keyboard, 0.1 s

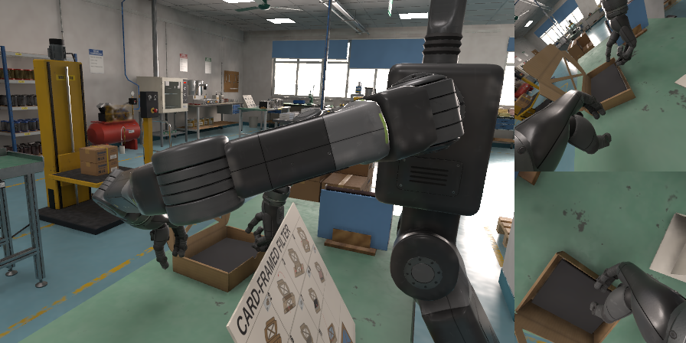R 5 399 914, -66 63 42, 53 78 -32, 26, tips 15 27 124, 23 67 125, 6 68 125, -10 40 66, -21 39 59. L -180 387 758, 10 99 8, -36 11 -93, 35, tips 15 -22 124, 24 -72 126, 6 -72 125, -10 -40 66, -21 -39 59. Base. Camera 502, 1 23 97, 100 -4 0

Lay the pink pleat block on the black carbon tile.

R> d10 r8 w1 k2 e2 l2 z18 index 0 1 -1 middle 0 1 0
